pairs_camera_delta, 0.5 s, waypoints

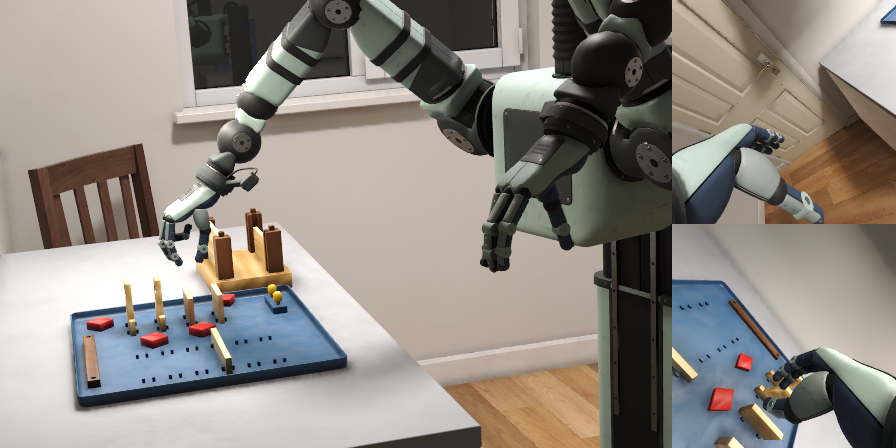R -235 52 1785, 5 98 20, -96 10 -25, 20, tips 12 23 105, 20 56 105, 5 56 105, -8 34 56. L 196 26 1137, 7 97 22, 86 -17 48, 81, tips 13 10 103, 18 -89 104, 3 -89 105, -11 -90 102. Base. Camera 554, -7 -97 -22

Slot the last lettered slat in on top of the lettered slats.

R: position x=+57 y=+76 z=-129 rotation rx=+0.7 ry=+1.2 rz=-0.6 grip=+1 thumb thumb_x=+0 thumb_y=+1 thumb_z=+0 index index_x=+0 index_y=+0 index_z=+0 middle middle_x=+0 middle_y=+0 middle_z=+0 ring ring_x=+0 ring_y=+0 ring_z=-1 | L: position x=+1 y=+1 z=-1 | base forward=+0 left=+0 turn_left=+0.0
